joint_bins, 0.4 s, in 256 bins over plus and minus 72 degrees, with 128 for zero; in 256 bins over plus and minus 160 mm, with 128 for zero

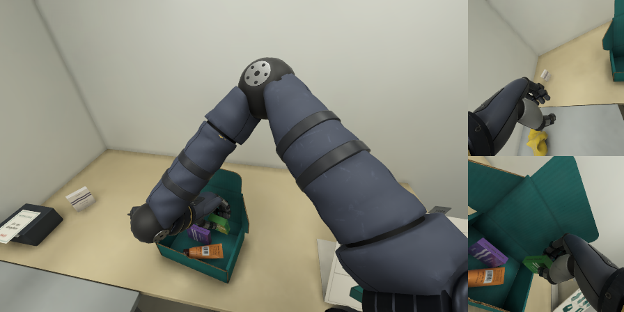R joints 113 5 -131 112 87 -98 142, 437 -146 180, -13 -37 -92, 65 -73 21, 16, tips 15 30 125, 21 61 125, 4 60 125, -12 60 121, -28 57 109. L joints 79 77 -64 128 72 -72 41, 471 281 311, 4 -1 -100, -98 21 -4, 31, tips 15 -24 125, 21 -70 125, 4 -70 125, -13 -71 121, -27 -73 109. Torso joints 736. Base. Head -28 38. Camera 127 -41 660, 70 -37 -61, -47 -88 0

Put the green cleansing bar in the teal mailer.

115 132 127 123 116 125 128 2 128 128 128 128 128 128 128 128 128 128 128 128 128 128 128 128 128 128 128 128 127 128 82 128 128 128 128 128 128 128 128 128 128 128 128 128 128 128 126 128 128 128 128 128
